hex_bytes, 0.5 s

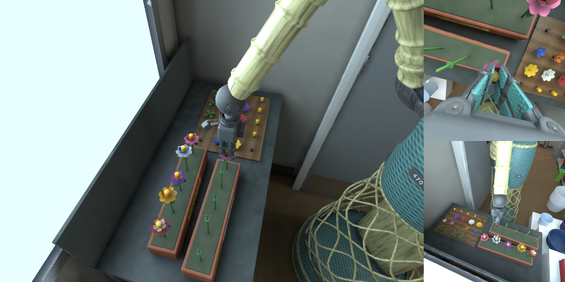R 43 715 543, -1 100 0, 27 0 96, 12. Base. Camera 912, -1 78 63, 100 2 0

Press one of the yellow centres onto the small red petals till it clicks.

8008008007FC7F77FFC1D800800800
